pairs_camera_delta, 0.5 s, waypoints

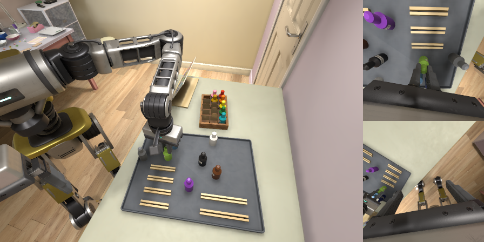R -256 147 274, 4 66 75, -79 49 -38, 110. L -52 97 574, 4 65 76, -94 -24 26, 15. Base. Camera 560, -4 -66 -75

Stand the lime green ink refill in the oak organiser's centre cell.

L: position x=-2 y=-29 z=-33 grip=-15 | base forward=+0 left=+0 turn_left=+0.0
